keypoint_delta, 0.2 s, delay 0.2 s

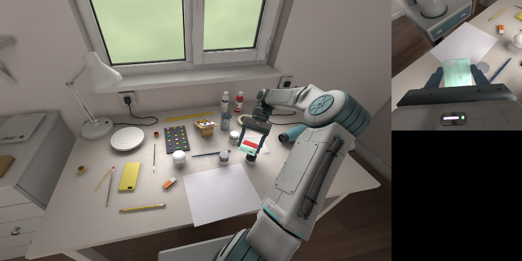R 222 549 495, -36 68 -64, -87 -1 49, 69. Base. Head -11 42. Camera 1421, 0 67 74, 100 0 0

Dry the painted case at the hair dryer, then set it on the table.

R560539561435471495468471524 B500500500
